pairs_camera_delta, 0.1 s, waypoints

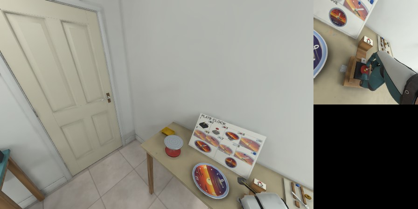R 503 514 520, 0 90 43, 87 -22 45, 15, tips 17 26 107, 17 67 108, 6 45 63, -10 43 56, -22 41 51. Base. Head 12 25. Camera 1571, 0 -90 -43

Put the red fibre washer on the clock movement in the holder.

position x=+0 y=+4 z=+2 rotation rx=+0.0 ry=+0.1 rz=+0.0 grip=-15 thumb thumb_x=+0 thumb_y=+6 thumb_z=-2 index index_x=+1 index_y=-7 index_z=-3 middle middle_x=+0 middle_y=+0 middle_z=+0 ring ring_x=+0 ring_y=+0 ring_z=+0 little little_x=+0 little_y=+0 little_z=+0 | base forward=+0 left=+0 turn_left=+0.0
